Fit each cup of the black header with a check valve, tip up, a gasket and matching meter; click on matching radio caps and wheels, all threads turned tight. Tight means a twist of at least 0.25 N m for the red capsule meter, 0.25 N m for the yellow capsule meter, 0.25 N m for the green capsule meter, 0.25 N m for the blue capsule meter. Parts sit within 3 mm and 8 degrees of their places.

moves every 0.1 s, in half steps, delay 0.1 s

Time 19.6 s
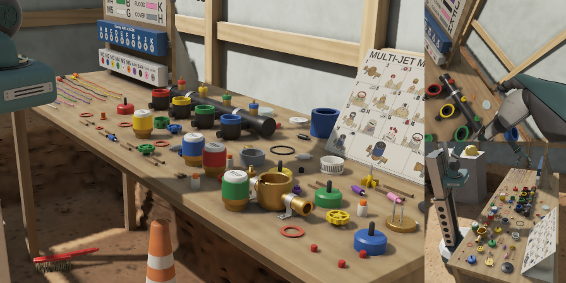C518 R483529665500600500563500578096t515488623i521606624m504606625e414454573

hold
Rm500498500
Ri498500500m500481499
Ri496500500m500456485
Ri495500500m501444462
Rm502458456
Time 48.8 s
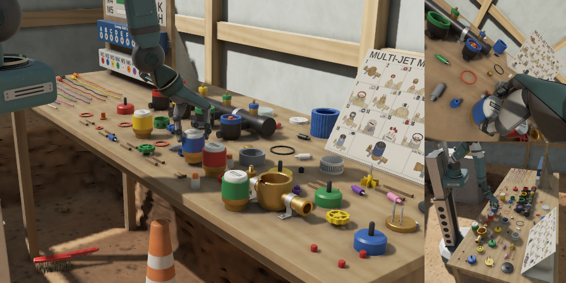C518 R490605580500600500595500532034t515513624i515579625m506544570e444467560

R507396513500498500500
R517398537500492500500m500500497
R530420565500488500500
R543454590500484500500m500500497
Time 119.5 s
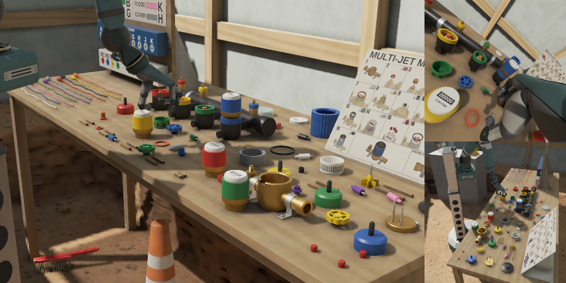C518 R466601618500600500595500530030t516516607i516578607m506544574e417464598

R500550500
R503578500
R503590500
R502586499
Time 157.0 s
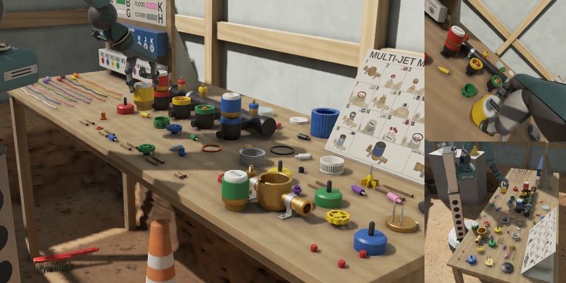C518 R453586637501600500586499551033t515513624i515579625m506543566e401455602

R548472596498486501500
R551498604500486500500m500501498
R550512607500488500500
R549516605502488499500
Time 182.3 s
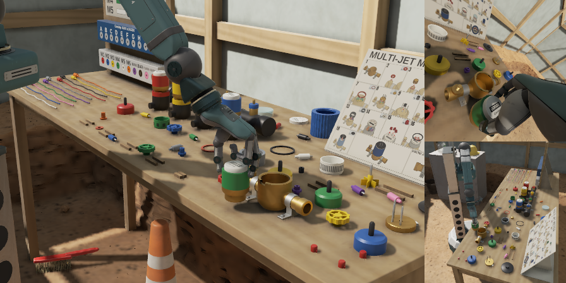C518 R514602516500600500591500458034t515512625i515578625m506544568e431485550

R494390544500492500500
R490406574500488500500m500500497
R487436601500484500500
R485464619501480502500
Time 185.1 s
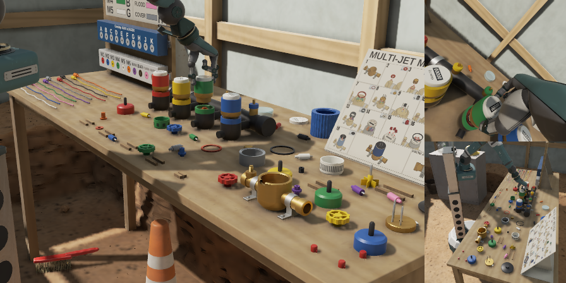C518 R496589659500600500587501549034t515512625i515578625m506545563e420472612

hold
hold
R500498500
R500500500
R503508500
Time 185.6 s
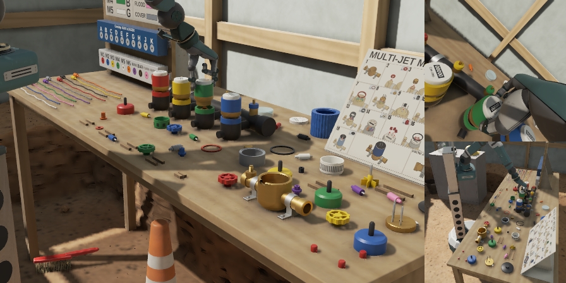C518 R496591659500600500587500549034t515512625i515578625m506545563e421473613

R506516501
R506516501
R503512500
hold
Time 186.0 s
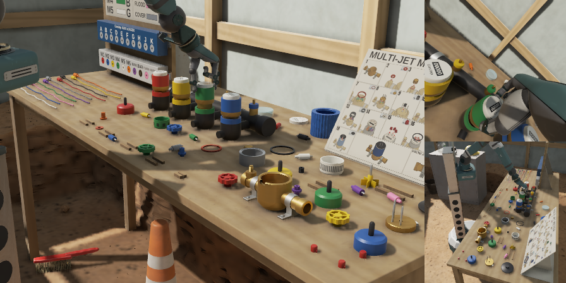C518 R496594659500600500587500549035t515512625i515578625m506545563e423475613

hold
R500504500t501516498i501485498
R497502500t500506500i500495500
R488500494t500499500i500501500
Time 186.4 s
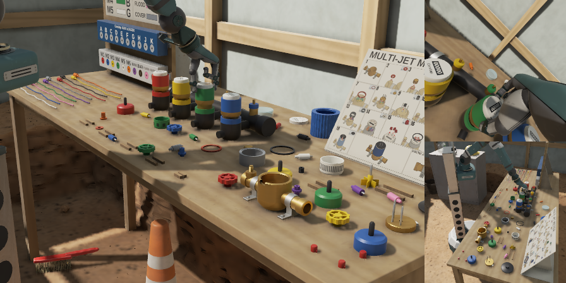C518 R496594659500600500587500549035t515511625i515577625m506545563e423475614

R479498485500502500500t500497500i500503500
R484498467500504500500t500494500i500503500
R492500454500508500500t500494500i500504500m500499505
R488500449m500498507
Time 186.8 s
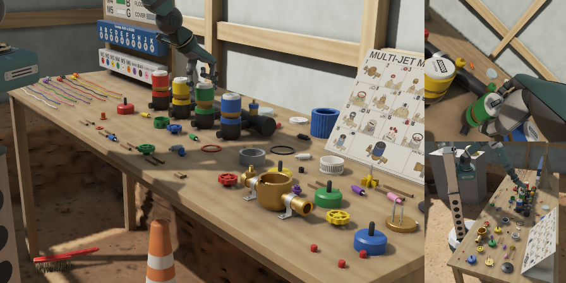C518 R494594657500600500588500548043t515509625i515590625m506545563e422473612

R486500456500506500500i501497500m500498508
R515500487m500500506
R554500520i501494501m500501505
R578502543
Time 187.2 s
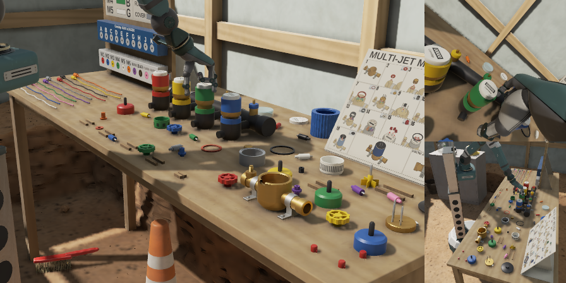C518 R494594649501600500590499544046t515505625i515590625m506542571e422471609

R570502543i500499500
R526500528500498500500i500501500
R481498514500496500500t502503500
R458498518500494500500t506505501
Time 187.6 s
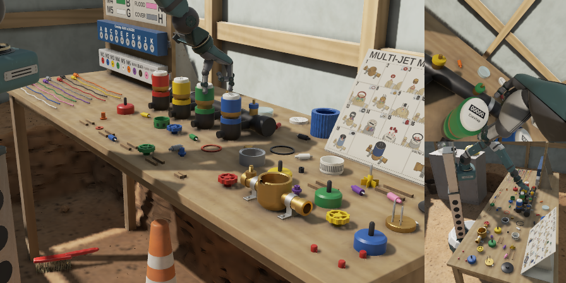C518 R506594657500600500589500545049t510502624i515588626m506544574e427479612

R458498528502492499500t509504501
R474498539502492499500t510506501
R490500547500492500500t510509501
R508500549500494500500t507511501
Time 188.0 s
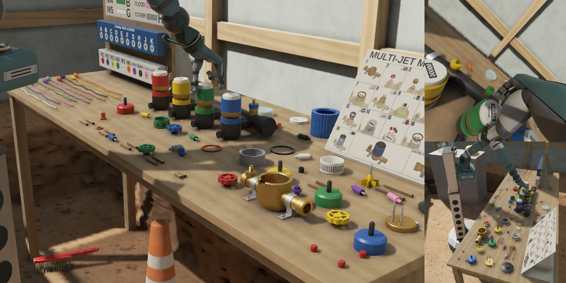C518 R498594662500600500587500550052t514499624i515589626m506544574e424477615

R512500541500496500500t502512500
R484500512t498512500
R445500478500498500500t496509500
R422498457t495505500
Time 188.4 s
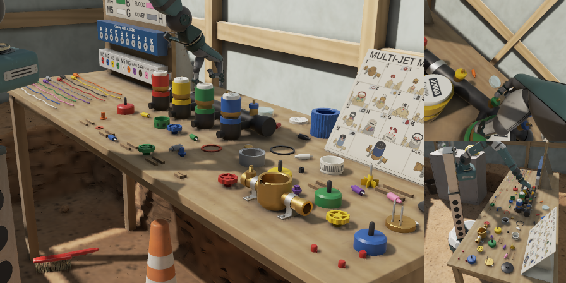C518 R499594669500600500585500553043t521508624i515589626m506544574e424479618

R427498457t496497500
R471502474500502500500t497494500
R519502489500504500500
R543502484500506500500t499496500i499497500
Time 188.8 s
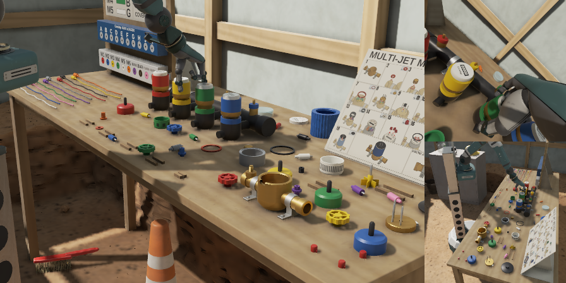C518 R486594661500600500585499553043t516509624i516591626m506544574e419471615

R542502470498508501500
R530502456500510503500
R514500448501510502500i498495500
R496500446500510500500i498493500
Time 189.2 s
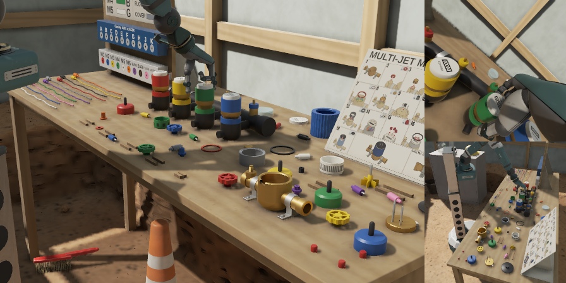C518 R493594658500600500587500550047t515506624i516592625m506544574e421473613

R487502455500506500500i499491500
R517502485i500490500
R554500520
R579500541i501497500
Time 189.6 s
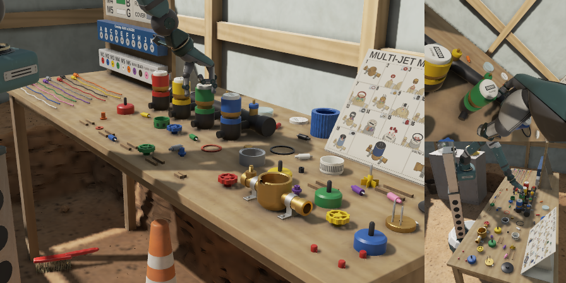C518 R493594649500600500589500545046t515505624i513590625m506544574e422472609

R573500543i501503501
R527500527500498500500i501504501
R481498514502496499500
R458500518502494499500t506504501
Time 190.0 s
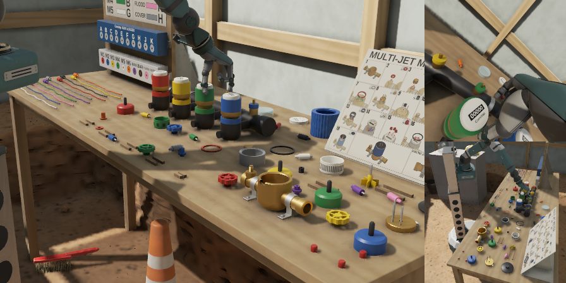C518 R506595656499600500589501545049t512501624i515586625m506544574e427479612

R458500528502492499500t508504501
R474500539500492500500t510506501
R488500548500492500500t509508501
R506500560500492500500t507510501
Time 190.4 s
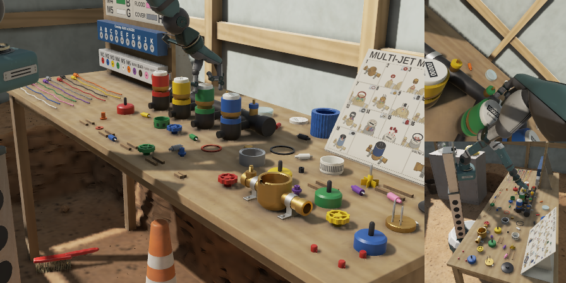C518 R498595662500600500587500550052t513499624i515588626m506544574e424477615

R517500564502494499500t503512501
R514500544502496499500t500512501
R504500519t497505500
Rt496498500
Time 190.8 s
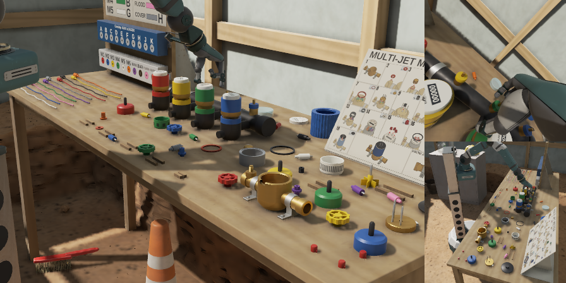C518 R501595673500600500584500554042t520509625i515588626m506544574e425481619

Rt496495500
R494500495
R470500472
R441498449500502500500
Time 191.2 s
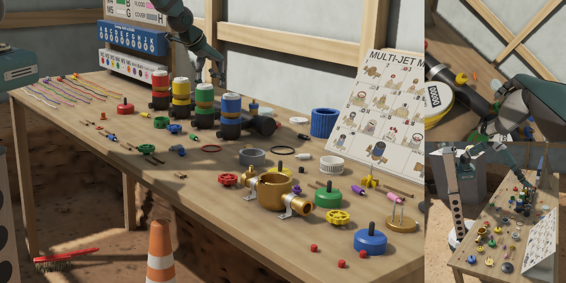C518 R500595673500600500584500554044t516507625i515588626m506544574e424481619

R422498440
R429498450
R473502470498502501500
R521502488498504501500
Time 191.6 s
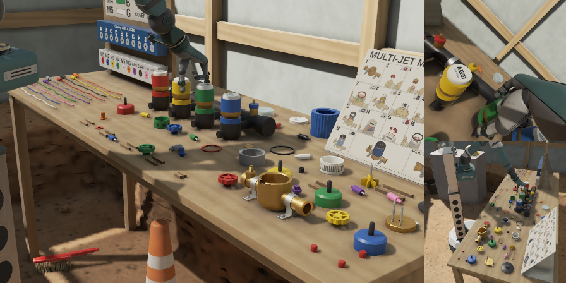C518 R487594662501600500585499553045t515506625i515588626m506544574e419472615

R543502484498508501500t500499499
R544502468500510500500
R530502456500510500500i498498499
R515502449498510501500i498495500
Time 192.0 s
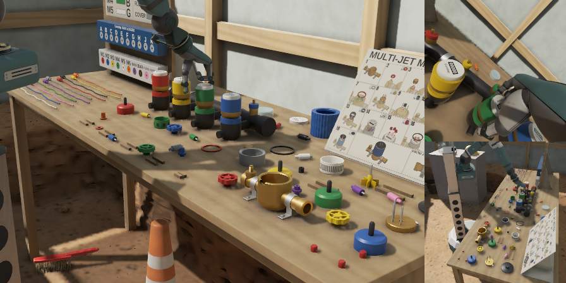C518 R491595660500600500586500551047t515506625i516591626m506544574e421473614

R497500448498508501500i498493500
R490500455500508500500i499491500
R517500485i501490500
R556500519i502491501
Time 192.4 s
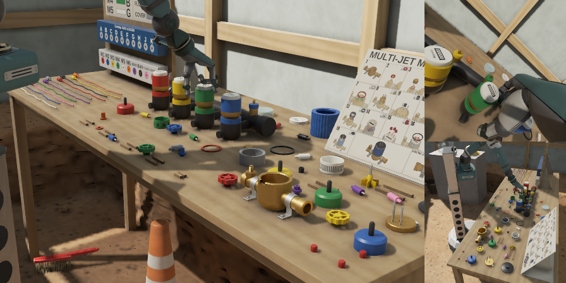C518 R493595650500600500589500545048t515505624i513592624m506544574e422472610

R578502540i501497501
R573502543500498500500i501502501
R526498528500496500500i500504500
R481498514t501503501
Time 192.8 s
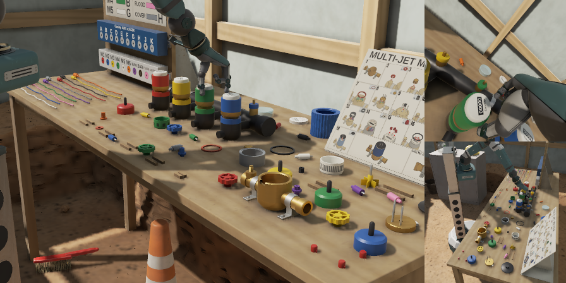C518 R505595656500600500589500545047t514502624i515585625m506544574e427479612

R458498518502494499500t506504501
R459498529500492500500t508504501
R474500539500492500500t509506501
R490500547500494500500t509509501
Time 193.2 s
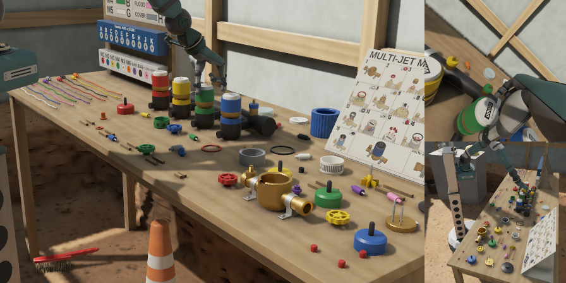C518 R500595660500600500587500549051t510500624i515588625m506544574e425477614

R508498549502494499500t507511501
R513500542t503512501
R484500512500498500500t499512501
R446500480500498500500t496510500
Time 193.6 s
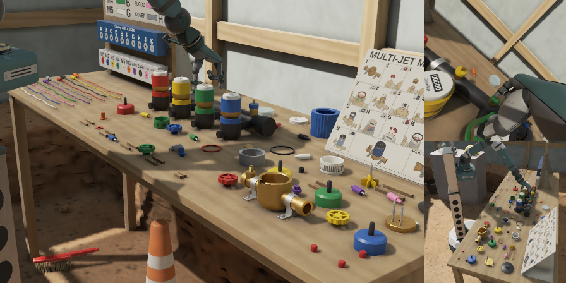C518 R499595669500600500585500553048t522503624i515588625m506544574e424480618

R423498459t495505500
R427498457t496497500
R470500472500502500500t497494500
R518502487498504501500t498494500
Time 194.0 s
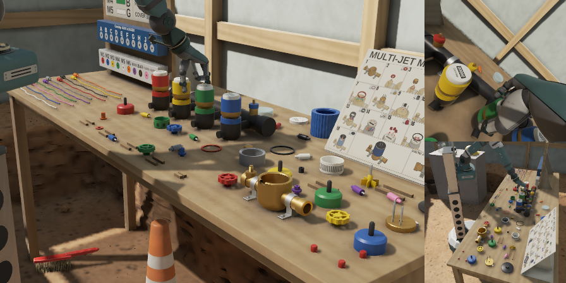C518 R487595662501600500585499553039t517512625i515588625m506544574e419473615

R543502484498506501500
R543502471500510500500
R530502456501512502500i498497500
R514502448500510500500
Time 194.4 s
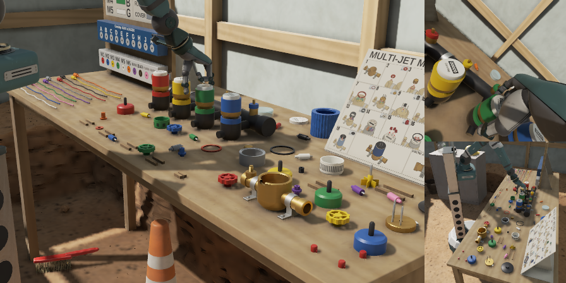C518 R491595660501600500586500551046t515506625i516591625m506544574e421474614

R497502445498508501500i498493501
R490502455498506501500i499491501
R517500485i500490501
R554500520i502491501
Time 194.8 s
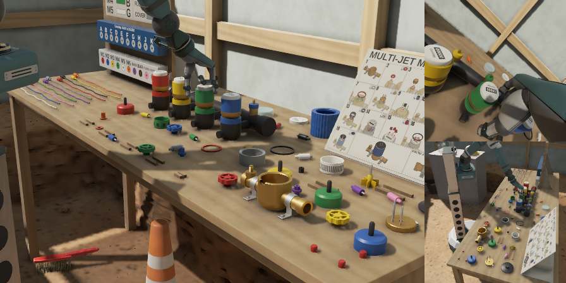C518 R493595650500600500589500545047t515506625i513591625m506544574e422472610

R579502541i502497501
R573502543i501503500
R527500527502498499500
R481498514502496499500i500504499
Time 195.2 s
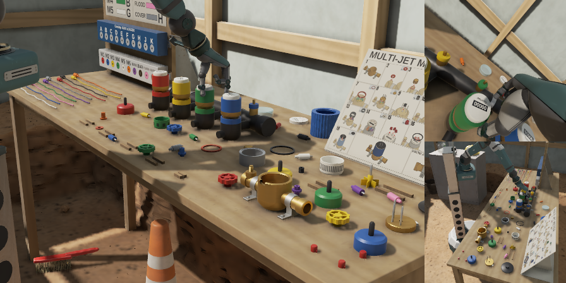C518 R504596655500600500589501545043t515505625i515584626m506544574e427479612

R458498518502494499500t506504500
R459498529502492499500t509503501
R474500539500492500500t511506501
R488498548500492500500t510508501
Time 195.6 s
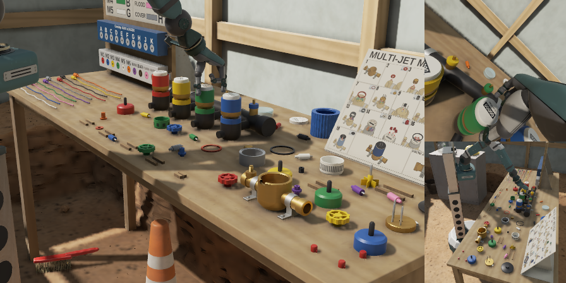C518 R500596660500600500587500549051t510500623i515588625m506544574e425478614

R505500558500492500500t507511500
R517500564502492499500t503512500
R514500544t500511500
Rt497504500
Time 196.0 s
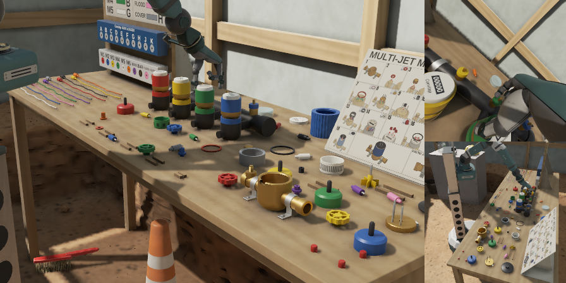C518 R500596671500600500584500554045t521506624i515588625m506544574e425481619

R498498504t496497500
R498498501t496495500
R495500496
R470500472500502500500
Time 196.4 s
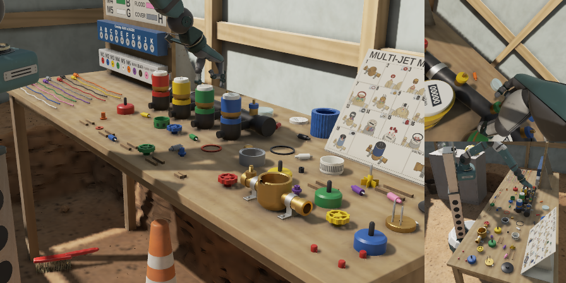C518 R500596673500600500584500554043t517508624i515588625m506544574e425482620

R440500447
R423500442
R429500450
R474500472498502501500
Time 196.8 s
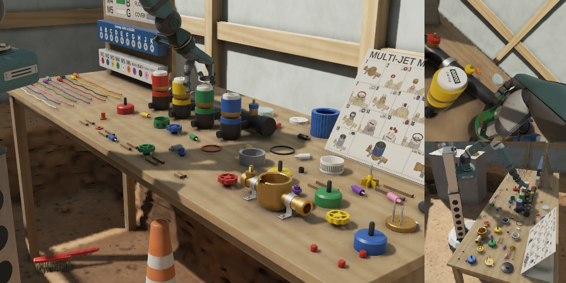C518 R492596666501600500584499553045t516506624i515588625m506544574e421475616

R519500486500504503500
R543502484500508503500
R545502470500510500500i498499500
R532500455500510500500
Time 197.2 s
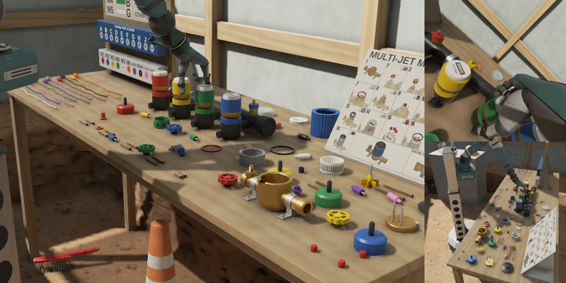C518 R490596661500600500586500552046t516506624i517590625m506544574e421474615

R516500444500510500500i497496500
R498500435500510500500i497493501
R490500435500510500500i498491501
R512500476i500491501
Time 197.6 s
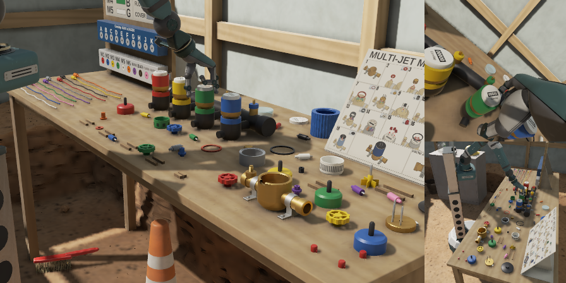C518 R494596651501600500589499546048t516506624i514593625m506544574e422473610

R539502523498498501500i501497500
R539504543493486497500i502502500
R518502539488476494500
R495498534486470491500
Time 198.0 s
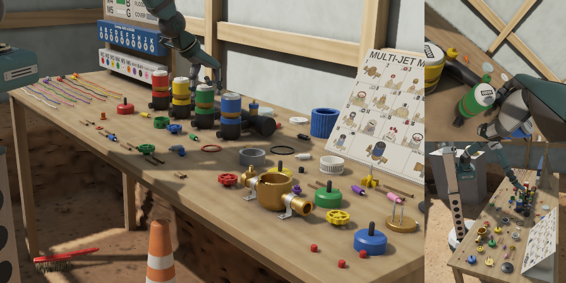C518 R498596652501600498588500547044t516506624i514586626m506544574e424475611

R485498533485468489500
R484500529486470488500
R487500519487474489500
R493500510493484493500
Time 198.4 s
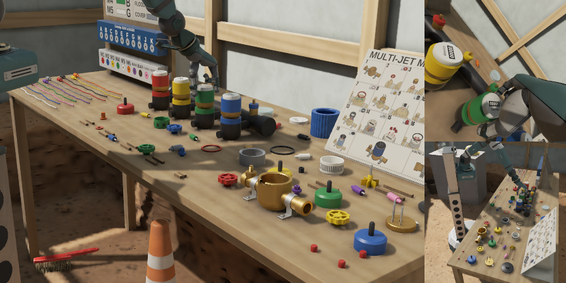C518 R497596658510599489576500565045t516506624i515588626m506544574e423476614

hold
hold
R500500500500500500500
Rt500506501i500496500
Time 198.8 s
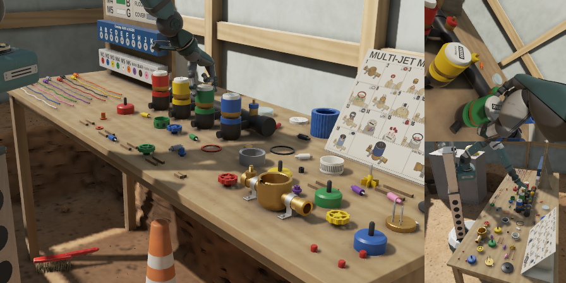C518 R496596659514598487571500570045t516506624i515588626m506544574e423476615

hold
Ri500496500
Rt500503500i500496500
Rt500498500i500496500
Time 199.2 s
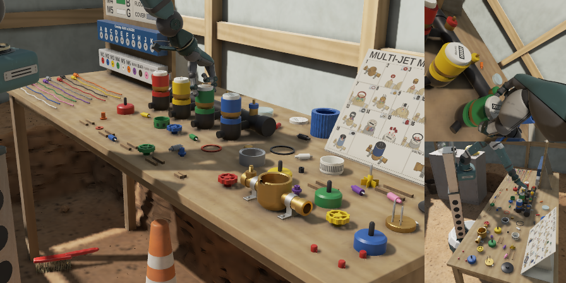C518 R496596659514598486571500570038t516510625i515584626m506544574e423476615

Ri500495500
Ri500495500
Ri500495500
Rt500512499i501488498m500500499
Rt501527496i502475495m500500497
Rt502537491i504465489
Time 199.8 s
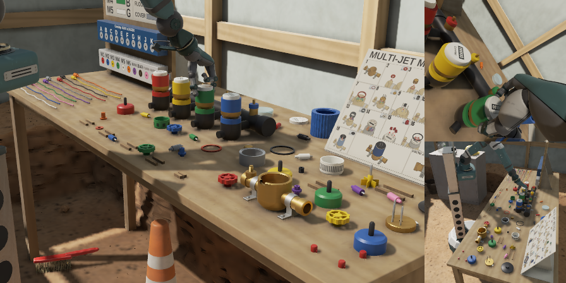C518 R496596659514598487571500570036t516510625i515578626m506544574e423476615

Rt502535492m500500497
Rt503537490i505462487m500500497
R500498500502506503500m500500497
R500498500507512507500m500500497
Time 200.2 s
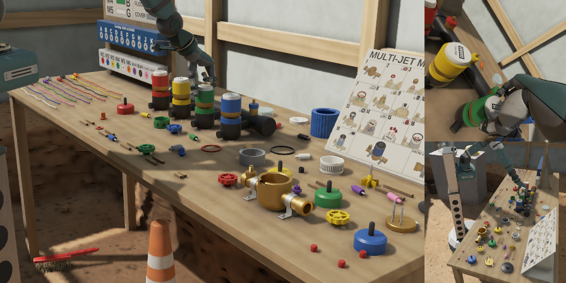C518 R496596659514598487571500570033t516513625i517578625m506544570e423476615

R498500501509516509500
R497500500509516509500t508538490i495464487m500500497
R499498498507516510500t511538490m500500497
R499498498507516510500t514538490i495463487m500500497
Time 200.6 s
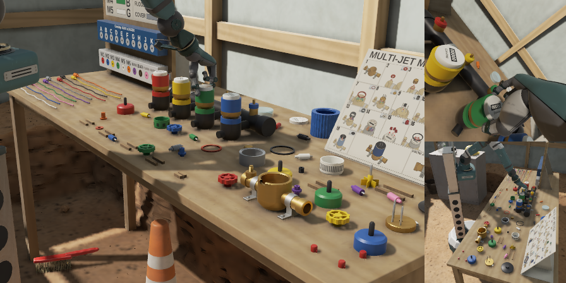C518 R497596659509599492578499563032t509513624i525576625m506544567e423476615

R500498497509518509500
R500498497510518507500t514538490i498464488m500501498
R500498497510518507500
R500498497510518507500
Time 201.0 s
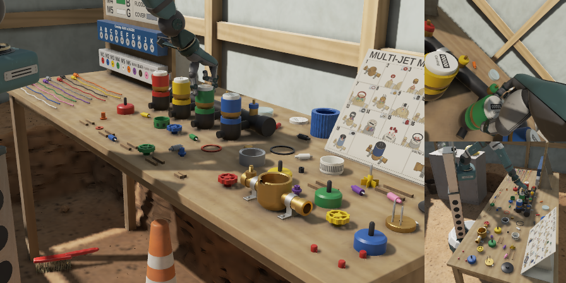C518 R496596659502600497584499554033t513512624i515577625m506544564e423476614

R501498494512520506500
R501498494512518506500
R501498494508516504500
R503498493507512503500t515538490i506464489
